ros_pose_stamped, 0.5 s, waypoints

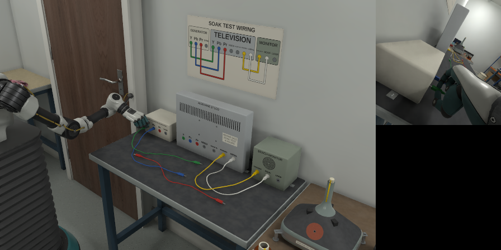R 616 -367 821, 20 -35 -92, -8 -94 34, 0, tips 17 35 106, 19 55 109, 7 46 62, -10 43 56, -22 41 51. Base. Camera -712 -1497 1703, 75 49 -44, 54 -84 0
pose: {position: {x: 0.6161, y: -0.3671, z: 0.8212}, orientation: {x: 0.978, y: -0.020, z: 0.104, w: 0.178}}
gripper: {position: 0.0003}
thumb: {thumb_x: 0.0172, thumb_y: 0.0351, thumb_z: 0.1061}
index: {index_x: 0.0188, index_y: 0.0554, index_z: 0.1088}
middle: {middle_x: 0.0065, middle_y: 0.0455, middle_z: 0.0622}
ring: {ring_x: -0.0098, ring_y: 0.0434, ring_z: 0.0558}
little: {little_x: -0.0217, little_y: 0.0414, little_z: 0.0506}
base: {forward: 0.0000, left: 0.0000, turn_left: 0.000}

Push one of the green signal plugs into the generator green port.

pose: {position: {x: 0.6267, y: -0.3664, z: 0.8206}, orientation: {x: 0.966, y: -0.045, z: 0.107, w: 0.231}}
gripper: {position: 0.0000}
thumb: {thumb_x: 0.0212, thumb_y: 0.0582, thumb_z: 0.0905}
index: {index_x: 0.0239, index_y: 0.0328, index_z: 0.0900}
middle: {middle_x: 0.0066, middle_y: 0.0455, middle_z: 0.0623}
ring: {ring_x: -0.0100, ring_y: 0.0435, ring_z: 0.0551}
little: {little_x: -0.0213, little_y: 0.0414, little_z: 0.0507}
base: {forward: -0.0002, left: 0.0000, turn_left: 0.000}
